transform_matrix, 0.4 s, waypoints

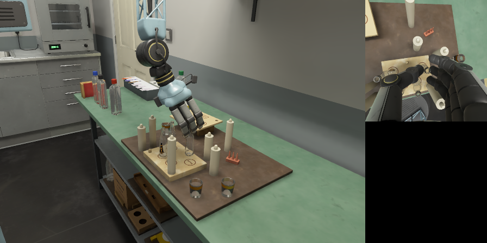R 499 -401 174, 26 -36 -90, -53 -83 17, 11, tips 0 -18 175, 30 14 177, 0 17 178, -30 12 177. Base. Camera -188 -834 550, 76 51 -40, 57 -82 2
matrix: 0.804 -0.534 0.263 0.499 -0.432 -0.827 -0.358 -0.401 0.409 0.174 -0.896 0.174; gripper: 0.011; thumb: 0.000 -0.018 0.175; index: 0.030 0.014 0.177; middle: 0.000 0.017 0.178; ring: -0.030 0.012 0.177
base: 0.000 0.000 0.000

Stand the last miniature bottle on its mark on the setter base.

matrix: 0.800 -0.541 0.260 0.493 -0.439 -0.823 -0.360 -0.406 0.409 0.174 -0.896 0.158; gripper: 0.000; thumb: 0.000 -0.015 0.174; index: 0.030 0.015 0.177; middle: 0.000 0.013 0.177
